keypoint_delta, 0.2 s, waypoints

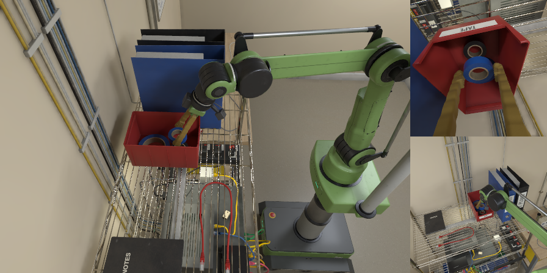R -88 738 620, -45 89 2, -3 0 -100, 60. Camera 2223, 0 77 63, 100 0 0

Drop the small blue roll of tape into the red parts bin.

R500536500500501492501501510
